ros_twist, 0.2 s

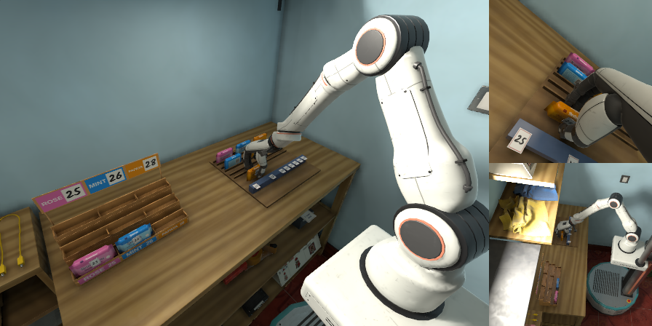R 686 -61 857, 1 0 -100, 99 13 1, 28, tips 21 38 176, 33 88 178, 9 87 178, -14 57 94, -30 55 85. Base. Camera 56 459 1493, 65 -48 -59, -57 -82 4

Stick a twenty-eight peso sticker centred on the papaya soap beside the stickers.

twist: {linear: {x: 0.005, y: -0.001, z: -0.009}, angular: {x: -0.03, y: 0.04, z: 0.00}}
gripper: {position: 0.025}
thumb: {thumb_x: 0.000, thumb_y: 0.000, thumb_z: 0.000}
index: {index_x: 0.000, index_y: -0.013, index_z: 0.000}
middle: {middle_x: 0.000, middle_y: -0.014, middle_z: 0.000}
ring: {ring_x: 0.000, ring_y: 0.000, ring_z: 0.000}
little: {little_x: 0.000, little_y: 0.000, little_z: 0.000}
cmd_vel: {linear: {x: 0.000, y: 0.000}, angular: {z: 0.00}}
